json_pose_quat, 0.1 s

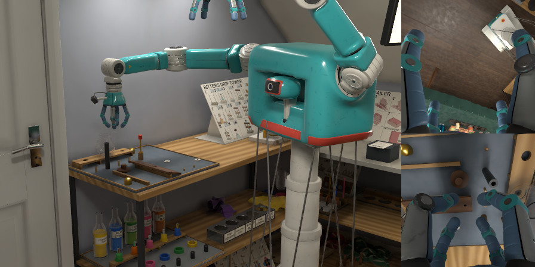R 530 -462 1052, 0 0 -100, -50 -87 0, 36, tips 0 -25 123, 25 0 123, 0 25 123, -25 0 123. L 503 242 1465, 0 0 -100, 0 -100 0, 126, tips 0 73 123, 73 0 123, 0 -73 123, -73 0 123. Base. Camera 1190 1396 1493, -47 -85 -24, -88 48 0
{"right": {"position": [0.530, -0.462, 1.052], "rotation": [0.001, 0.966, -0.257, -0.002], "gripper": 0.036, "thumb": [0.000, -0.025, 0.123], "index": [0.025, 0.000, 0.123], "middle": [0.000, 0.025, 0.123], "ring": [-0.025, 0.000, 0.123]}, "left": {"position": [0.503, 0.242, 1.465], "rotation": [0.001, 1.000, 0.001, 0.000], "gripper": 0.126, "thumb": [0.000, 0.073, 0.123], "index": [0.073, 0.000, 0.123], "middle": [0.000, -0.073, 0.123], "ring": [-0.073, 0.000, 0.123]}, "base": [0.000, 0.000, 0.000]}

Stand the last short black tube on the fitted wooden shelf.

{"right": {"position": [0.530, -0.462, 1.051]}, "left": {"position": [0.504, 0.241, 1.465]}, "base": [0.011, -0.003, 0.050]}
